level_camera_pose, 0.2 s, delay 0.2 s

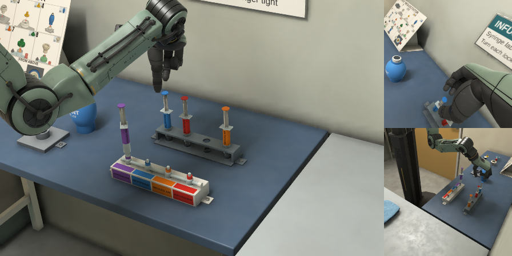R -118 710 1386, -14 99 5, 11 -3 99, 39, tips 19 27 149, 31 85 150, 8 85 150, -13 48 80. Base. Camera 903, -3 52 85, 100 5 0
R471678596486599505511497599039t500500500i500500500m500500500r500500500 B500500500

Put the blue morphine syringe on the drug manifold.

R472681600487599505512497599039i500499500r500500499
